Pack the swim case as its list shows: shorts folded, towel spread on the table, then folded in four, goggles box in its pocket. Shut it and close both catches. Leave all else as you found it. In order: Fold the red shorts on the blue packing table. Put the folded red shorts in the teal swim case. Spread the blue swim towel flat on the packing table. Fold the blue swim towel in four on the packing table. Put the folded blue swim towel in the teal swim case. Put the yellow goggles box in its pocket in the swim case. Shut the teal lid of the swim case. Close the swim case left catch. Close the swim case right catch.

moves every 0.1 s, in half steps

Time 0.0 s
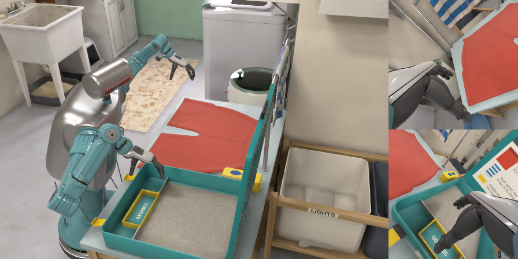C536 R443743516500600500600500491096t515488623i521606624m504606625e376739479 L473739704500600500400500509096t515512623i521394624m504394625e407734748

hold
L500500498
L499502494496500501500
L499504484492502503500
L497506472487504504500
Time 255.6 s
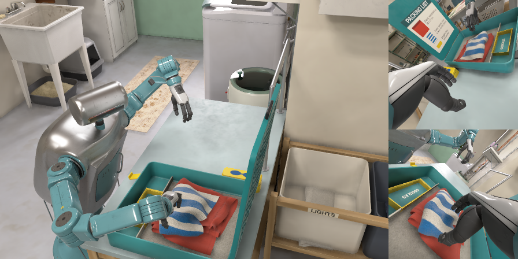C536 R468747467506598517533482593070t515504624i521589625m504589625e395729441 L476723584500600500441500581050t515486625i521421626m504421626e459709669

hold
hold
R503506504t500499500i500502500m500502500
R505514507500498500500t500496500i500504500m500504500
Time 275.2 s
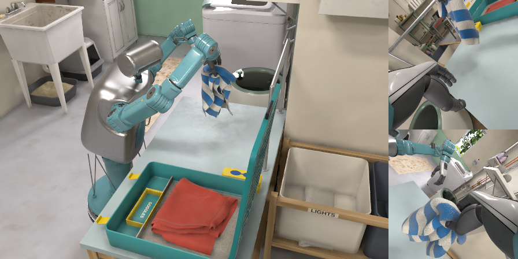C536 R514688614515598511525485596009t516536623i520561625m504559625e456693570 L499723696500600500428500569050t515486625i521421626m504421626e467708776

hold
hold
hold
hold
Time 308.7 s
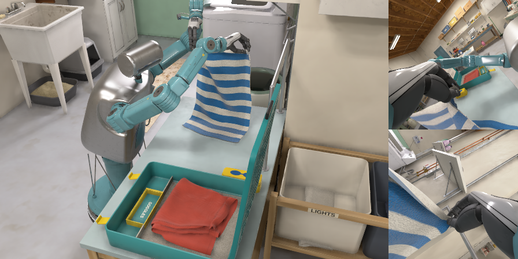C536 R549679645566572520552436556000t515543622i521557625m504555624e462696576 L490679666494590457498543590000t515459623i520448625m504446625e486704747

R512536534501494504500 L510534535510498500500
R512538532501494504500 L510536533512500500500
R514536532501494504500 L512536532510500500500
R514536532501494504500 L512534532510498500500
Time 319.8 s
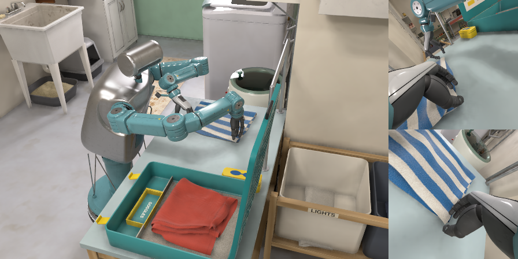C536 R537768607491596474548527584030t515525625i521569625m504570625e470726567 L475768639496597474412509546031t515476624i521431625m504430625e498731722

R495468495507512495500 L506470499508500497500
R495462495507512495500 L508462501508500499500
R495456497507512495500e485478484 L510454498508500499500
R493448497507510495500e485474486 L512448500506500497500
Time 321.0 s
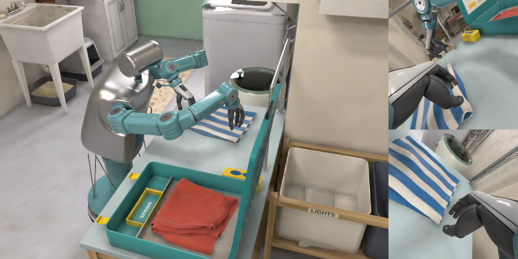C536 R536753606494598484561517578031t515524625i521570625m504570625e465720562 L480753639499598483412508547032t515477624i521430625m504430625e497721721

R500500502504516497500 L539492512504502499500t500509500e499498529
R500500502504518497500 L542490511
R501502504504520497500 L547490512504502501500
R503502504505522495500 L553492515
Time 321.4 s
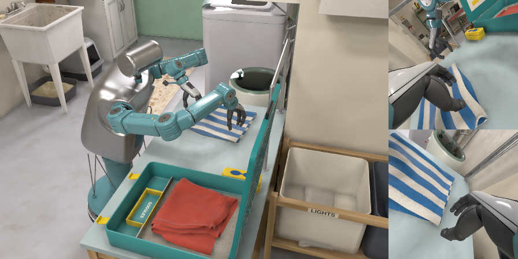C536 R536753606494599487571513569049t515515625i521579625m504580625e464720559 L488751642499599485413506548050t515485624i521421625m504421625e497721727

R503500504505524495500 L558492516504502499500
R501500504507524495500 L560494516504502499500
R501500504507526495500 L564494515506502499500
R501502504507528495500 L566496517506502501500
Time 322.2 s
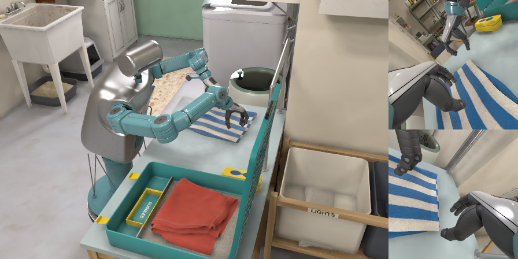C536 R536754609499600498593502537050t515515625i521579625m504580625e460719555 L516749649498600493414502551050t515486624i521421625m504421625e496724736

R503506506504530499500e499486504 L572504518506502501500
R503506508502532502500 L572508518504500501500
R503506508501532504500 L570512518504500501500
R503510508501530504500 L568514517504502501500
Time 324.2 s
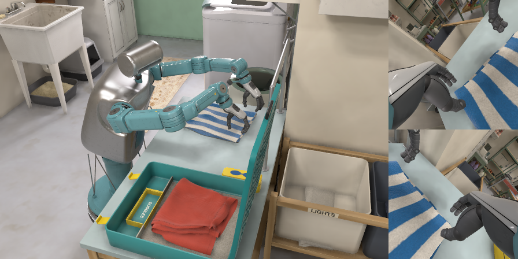C536 R539763614492600503594508467050t515515625i521579625m504580625e468715568 L562763661493600505416491554050t515486624i521421625m504421625e498731724

R500516500 L501518496
R502524500 L503526495
R502530500 L503528495
R500532498 L503530495
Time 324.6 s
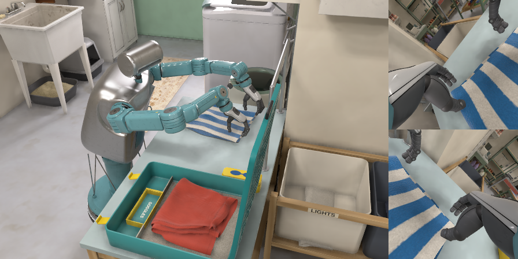C536 R539768614492600503594508467050t515515625i521579625m504580625e468717568 L563769660493600505416491554050t515486624i521421625m504421625e498733723

R500530498 L501530494
R502526500 L501526496
R502522500 L501520496
R500512500 L502512498
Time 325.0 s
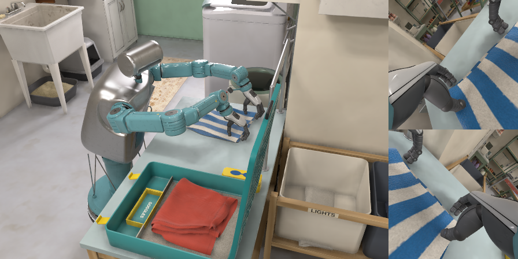C536 R539774614492600503594508467050t515515625i521579625m504580625e469720567 L563774659493600505416491554050t515486624i521421625m504421625e499736723

hold
hold
R500500500500500502500
R500502500 L500502500
R500506500 L500504500
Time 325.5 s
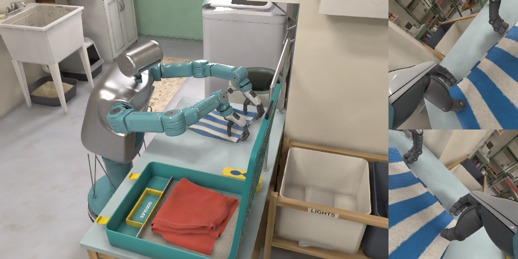C536 R539774614491600503594509467050t515515625i521579625m504580625e469720567 L563774659493600505416491554051t515486624i521421625m504421625e499736723

R500506500 L500506500
R500508500t500503500i500497500m500497500 L500508500t500497500i500503500m500503500
R498508500t500505500i500498500m500499500 L498506500t500495500m500501500
R494508501t500511498i500494499m500497499 L496506503t501487499i500507499m500504499
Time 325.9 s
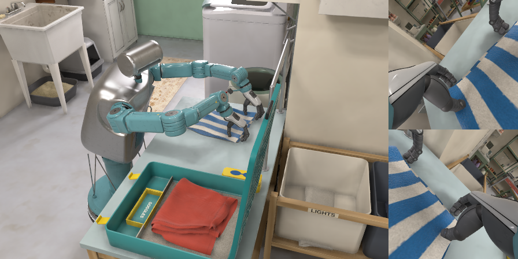C536 R539775614492600503594509467047t515516625i521578625m504578625e469721567 L563774659493600505416492554048t515485624i521422625m504422625e499737723

R494508501t501522496i500487498m500494499 L497506505t502477495i499514497m500507498
R494508501500500500500t503533490i499479495m501489497 L497506505t503465490i499522495m500512497
R496506501t503533489i499479495m501488497 L496508503t503467488i499521494m500513497
R496506501t503526490i499484495m500489497 L494508503t502477491i500517495m500511498
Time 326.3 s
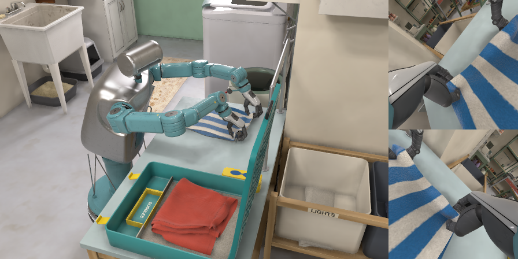C536 R537775614492600503594509467008t517542619i520562622m505568623e468721566 L562775660493600505416492554008t517458619i520439622m504433623e499737725

R494504501t502516494i500487497m500491499 L495506505t502485494i500513496m500509498
R494504501t502516494i500486496m500493499 L495506505t502485494i500514496m500507499
R494506501t502517493i500484495m500492499 L495506505t502483493i499516495m500507499
R494508501t502519491i499482494m500492498 L495508505t502482492i499517494m500507498
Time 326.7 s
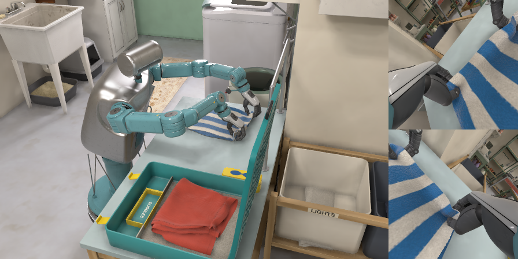C536 R536775614492600503594508467004t517544620i521562623m504563623e468721566 L561775661493600505416492554004t517457619i521439623m504438623e499738727

R492508503t502519491i499481494m500491498 L495510505t502480491i499518493m501509497
R492508503t502520490i499480493m500491497 L495510505i500519493m501509497
R492508503t502521490m500490497 L495510505i500520493
R492508501t502522489i499480492 L495510505t502479490m500509497
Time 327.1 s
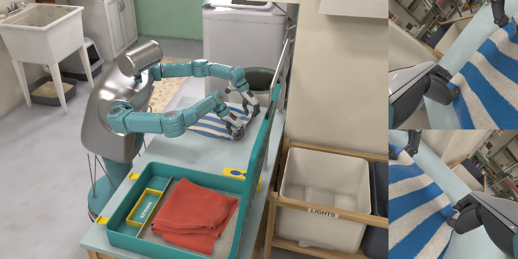C536 R535775615492600503594508467002t517544620i521561624m504561624e468721566 L560775661494600504416492554003t517457620i522439624m505439624e498738728

R492508501i499479492 L495510505i498521492m500510496
R492508503t502523488m501490496 L495510505t502477489
L497510505
Ri501479491m501490496 Li500521491
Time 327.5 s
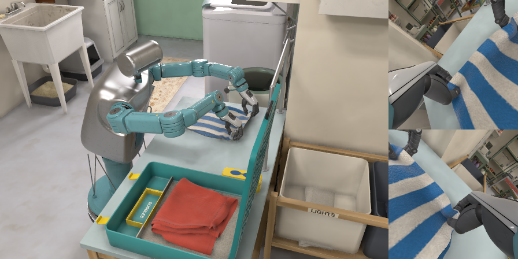C536 R534775615492600503594508467002t516544621i519561624m503561624e468721565 L559775662494600504416492554003t516457621i520439624m504440624e498738729

Rt503524488 Li500522491m500510496
hold
Ri502478491m501490496 L500508502
L501508504t503477488m501510496
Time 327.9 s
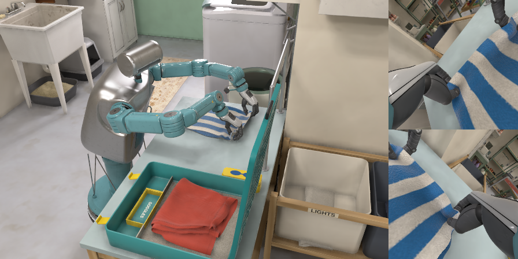C536 R534775615492600503594508467002t516544621i519561625m503561625e468721565 L559775662493600504416492554002t516457621i516440624m503441624e498738729

hold
Rt501525487m501489495 Lt503476488
hold
Li504522491m501510496
hold
R500504502 L500504502
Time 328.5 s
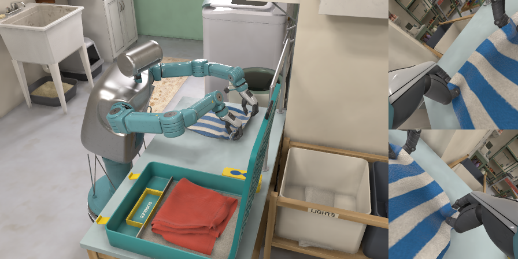C536 R534775615492600503594508467001t520544621i525560625m504560625e468720565 L559775662493600505416492554002t516457621i516440624m504441624e498738729

R498494502 L500496502500500502500
R498484502500498502500 L500486502t503475487m501510495
R496476503 L498476502
R496470501498498498500 L496470503500500498500
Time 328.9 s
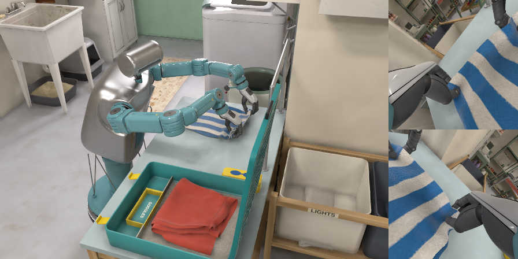C536 R534771616491600503594509468001t520544621i525560625m504559624e467719565 L559771662493600505417491554002t516457621i516441625m505441624e498737729

R494468503497500494500 L494470503497500494500
R491466506496500490500 L491468506497500492500i504522490
R489464506496500490500 L489466506496500490500
R487464504496500490500 L487464506496500490500
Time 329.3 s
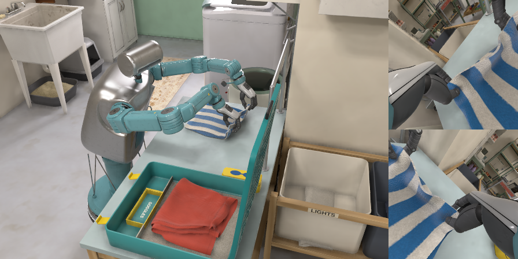C536 R532764616497600500595503468001t520544621i525560625m504559624e466716565 L557764663499600502416498555002t516457621i516441624m505441624e498734733

R483462507496500490500 L483464507495500493500
R479460510496500490500e488470500 L481460509495500493500
R479458510496500490500 L479456510496500490500e493482528
R477458510496500490500 L478456512496500490500e491480530
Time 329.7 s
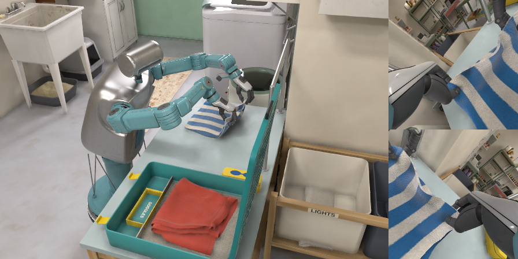C536 R528755618505600498595495468001t520544621i525560625m504559624e463710565 L553755665505600499416505555001t516457621i516440625m505441624e497732738

R475454510498500490500 L474454513494500491500m500511495
R479464510499500492500 L479464510497500492500
R491482506 L490482504
L498496500500500500500
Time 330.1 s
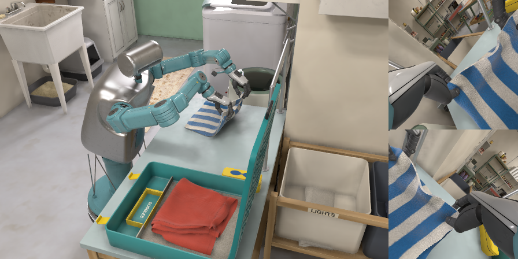C536 R525749620510599497594490468001t520544621i525560625m504559624e461706564 L550749666510599497417510554001t516457621i516440625m504441625e495729743

hold
hold
hold
hold
R494484501498498500500 L492484503500498498500
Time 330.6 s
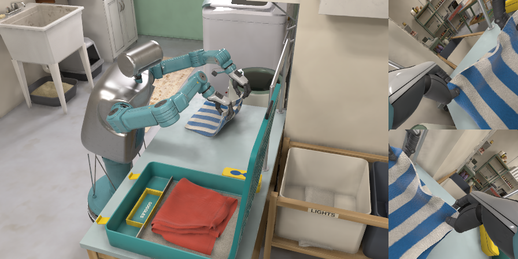C536 R525749620509600497594490468001t520544621i525560625m504559624e461706565 L550749666509600497417509554001t516457621i516440625m504441625e495729743

R490468502498498498500 L485468507
R488458502499496496500 L481460507497496496500
R492460501499496496500 L481462505
R494462503 L485462507499496496500
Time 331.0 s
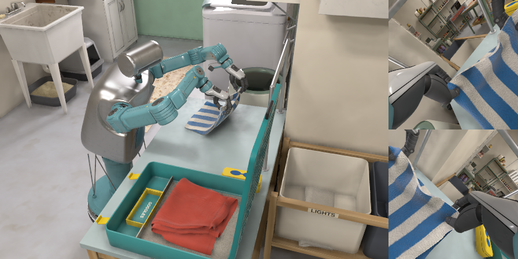C536 R523741620511599496595488470001t520544621i525560625m504559624e460704564 L546741668512599496416512552001t516457621i516440625m504441625e494726744

R494460503497498496500 L485460507
R496460503497496496500 L487458506497498496500
R496458501 L489458504497498496500
R498458502499498496500e489478506 L491458506500496498500
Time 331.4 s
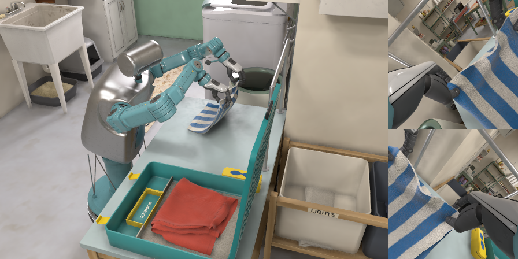C536 R522732620514599495595486472001t520544621i525560625m504559624e458700565 L544732669514599495415515550001t516457621i516440625m504441625e493722745

R498458502497498496500 L493456505500496498500
R498456500497496496500 L495458505497496496500
R500458500 L497458505497496496500
R502456500499496496500 L501456504497496496500e493470495
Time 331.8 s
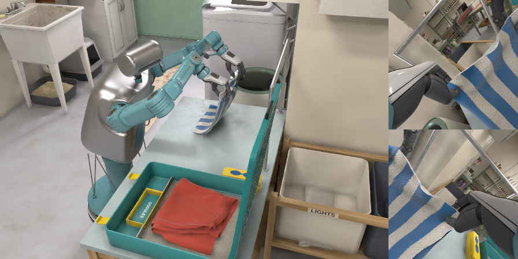C536 R522723621516599494595483474001t520544621i525560625m504559624e456696567 L543723670516598494414517548001t516457621i516440625m504441625e492718744

R504454501497494494500 L501452504497496494500
R508452501497494494500 L503452504497494494500i504523490
R514450500497494494500 L505452503497494494500
R518450499497494494500 L505452503497494494500
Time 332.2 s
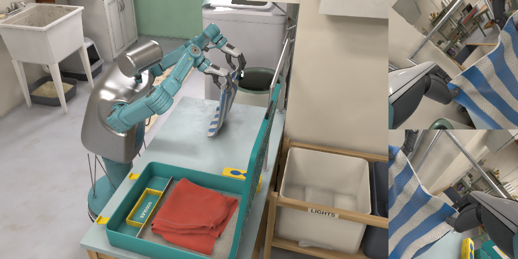C536 R525713621520598493596479479001t520544621i525560625m504559624e455694569 L544713671520598493413522544001t516457621i516440625m504441625e491712742

R520452499497494494500e495482515 L505452503497494494500
R520452501497496494500m500489495 L507452505497494494500
R520452499497496494500 L507450503497494494500
R522456498497494494500i495478490 L507454503497494494500
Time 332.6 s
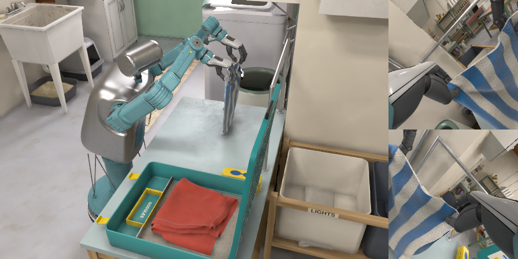C536 R529703620524597491595475483000t521544621i525560625m504559624e455690573 L545702671524597491412526539001t516457621i516440625m504441625e490707739

R522458498497494494500 L508458501497494494500
R520458499497494494500t499525487 L508460501499494494500
R518460499499494494500t497526486i489480491 L508460501499494494500
R520462497499494494500i489481492 L508462501499494494500
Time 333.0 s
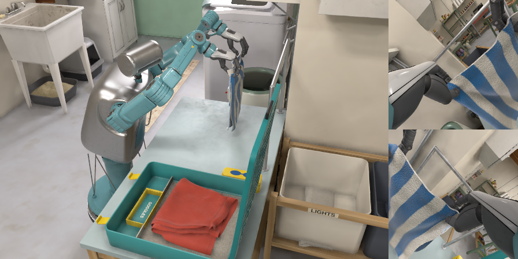C536 R533694620528596491595472488000t519545621i523561625m504554622e455689576 L547694672528596491411529535001t516457621i516440625m504441625e488702736

R520464497499492494500i492479491 L508464501499494494500
R520464497499492494500i499475490m501494498 L511466502499492496500
R520466499499494494500t499526486 L510464500499492496500
R520468499499494494500m501493497 L510466500499494494500
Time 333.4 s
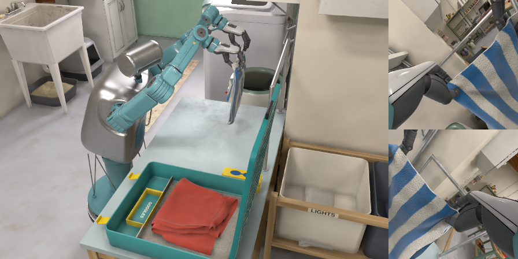C536 R538686620532595492594468493000t521544622i526560626m504554623e456688580 L549686672531595492410532531001t516457621i516440625m504441625e486698731

R522468498499494494500i494476489 L512468500501494494500
R522468498499494494500 L514470500499492494500
R522470496499494494500t499527486 L512470498499492494500
R522470496499492494500i498474489 L512470500499494494500
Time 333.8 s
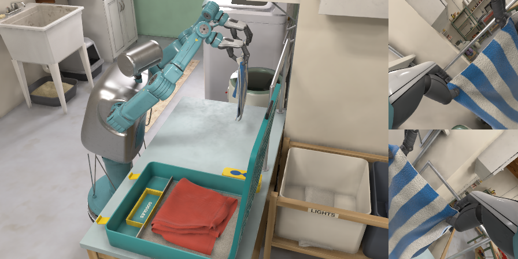C536 R543680619536593493593464498000t519545622i521561626m504554623e457687585 L552680672535593494410536526001t515457621i516440625m504441625e484694726

R522474496499494496500 L514472500499494494500
R514484500i499473488m501493497
Rt500527485m501492497
R500500500500500498500 L500498500
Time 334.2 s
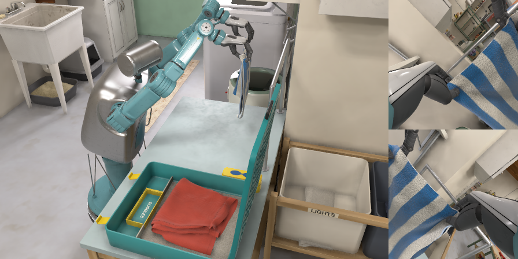C536 R545677619537593494593463500000t520545622i521561626m504554623e458686589 L553677672537593494411538524001t515457621i516440625m504441625e483692723

Rt500527485 L500498500
hold
hold
hold
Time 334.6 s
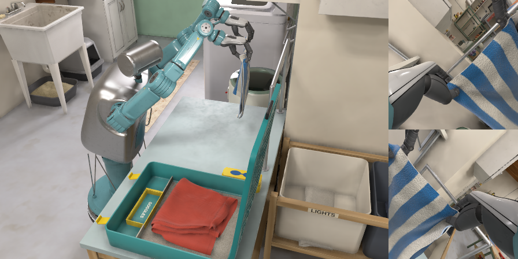C536 R545677619537593494593463500000t520545622i521561626m504554623e458687588 L553677672537593494411538524001t515457621i516440625m504441625e483692723

hold
hold
hold
hold
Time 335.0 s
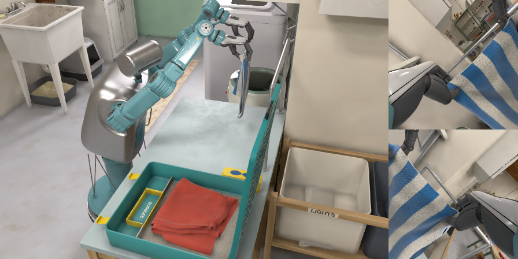C536 R545677619537593494593463500000t520545622i521561626m504554623e458687588 L553677672537593494411538524001t515457621i516440625m504441625e483692723

hold
hold
L500500500
hold
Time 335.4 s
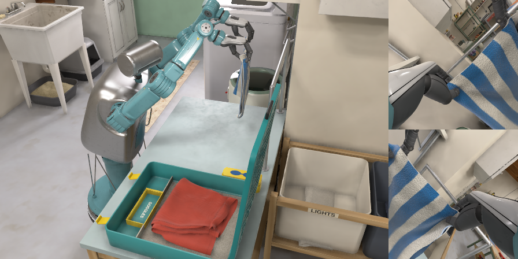C536 R545677619537593494593463500000t520545622i521561626m504554623e458687588 L553677672537593494411538524001t515457621i516440625m504441625e483692723

hold
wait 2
B500497499
B500492498
B499484497
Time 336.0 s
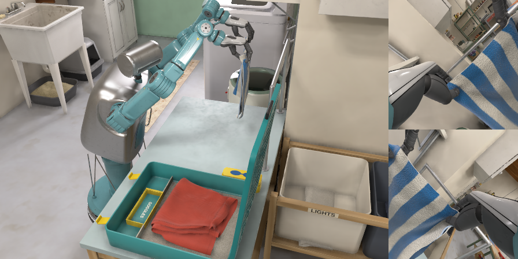C536 R545677617537593493593463500000t520545622i521561626m504554623e458687587 L553677670537593494411538524001t515457621i516440625m504441625e483692721

B498476496
B498468494
B498462493
B497456491
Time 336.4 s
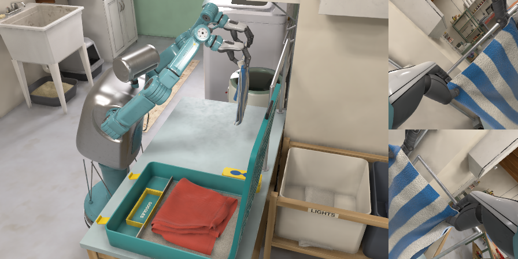C536 R541677601537593493593463498000t520545622i521561626m504554623e453686572 L550677654537593493411538526001t515457621i516440625m504441625e481692706

B497450490
B496444489
B496440489
B496437488
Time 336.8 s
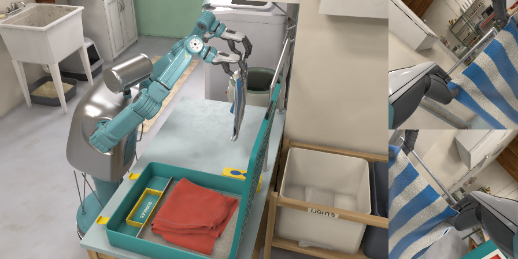C536 R533677572537593492593463495000t520545622i521561626m504554623e444687546 L544677624537593492412538529001t516456621i516440625m504441625e476692679

B496434487
B495432487
B495431487
B495431487
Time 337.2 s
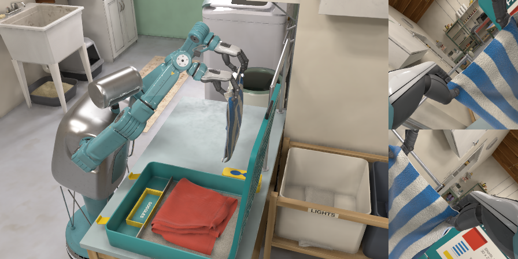C536 R522677536537593490592463491000t520545622i521561626m504554624e433687514 L535677588537593490413538532001t516456621i516440625m504441625e470692646

B496432487
B496433487
B496436487
B496439488
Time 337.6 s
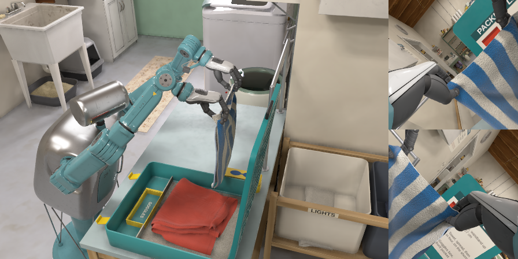C536 R510677501536593489592463487000t520545622i521561626m504554624e420687482 L525677552536593489415538536001t516456621i516440625m504441625e462692612

B496444489
B496449490
B497455491
B498461493
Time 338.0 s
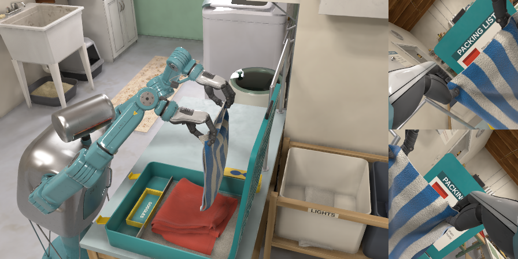C536 R499677474536593488591462485000t520545622i521561626m504554624e408687458 L516677525536593488416538539001t516456621i516440625m504441625e455692587

B498467494
B498474495
B499482496
B500490498
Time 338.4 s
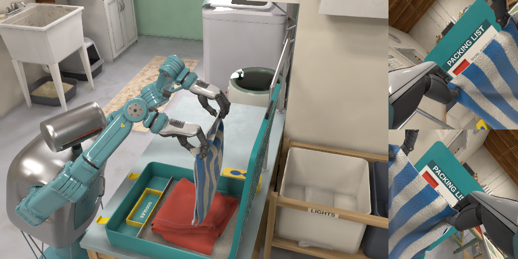C536 R493677460536593487591462483000t520545622i521561626m504554624e402687446 L511677510536593487416538540001t516456621i516440625m504441625e451692574

R502500502500500502500
hold
hold
hold
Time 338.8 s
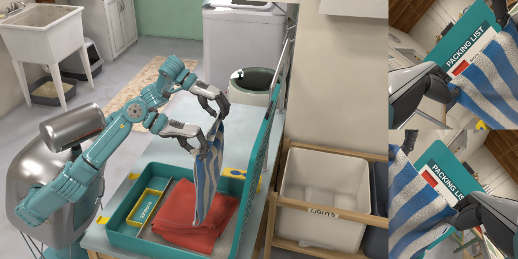C536 R493677460535593487591463483000t520545622i521561626m504554624e402686446 L511677510536593487416538540001t516456621i516440625m504441625e451692573

hold
hold
hold
hold
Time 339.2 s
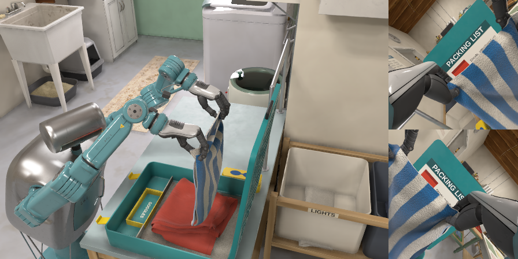C536 R493677459535593487591463483000t520545622i521561626m504554624e402686446 L511677510536593487416538540001t516456621i516440625m504441625e451692573

R500500500
hold
hold
hold
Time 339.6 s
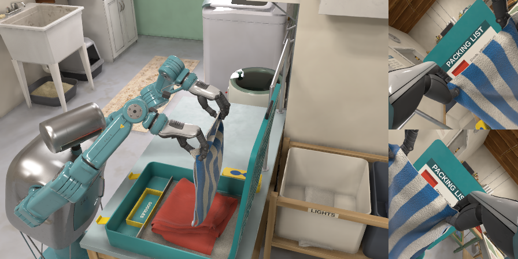C536 R493677459535593487591463483000t520545622i521561626m504554624e402686446 L511677510536593487416538540001t516456621i516440625m504441625e451692573

hold
hold
hold
hold
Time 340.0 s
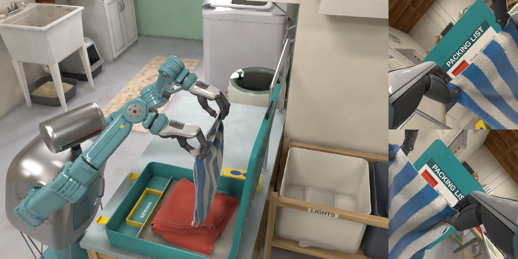C536 R493677459535593487591463483000t520545622i521561626m504554624e402686446 L511677510536593487416538540001t516456621i516440625m504441625e451692573

hold
hold
hold
hold
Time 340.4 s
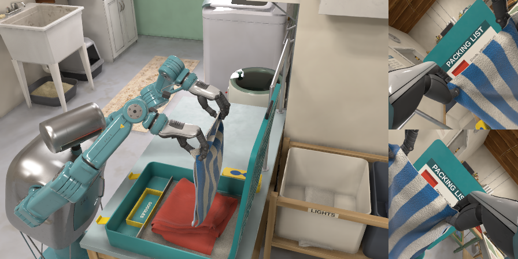C536 R493677459535593487591463483000t520545622i521561626m504554624e402686446 L511677510536593487416538540001t516456621i516440625m504441625e451692573

hold
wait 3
R484506511500500502500 L484506511500500502500
R465514522501500504500 L465514522501500504500
R458516528503500504500 L458518528503500504500
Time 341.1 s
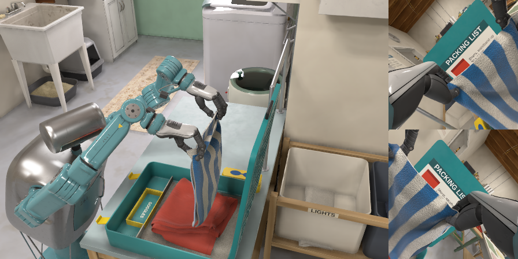C536 R490679461534593487592464483000t520545622i521561626m504554624e401686443 L508678512535593488416537540001t516456621i516440625m504441625e452693577

R460516525503500504500 L460518527503500506500
R461518523503500506500 L461518523
R461518523 L461516523501500506500
R463516521503500506500 L463516521503500506500
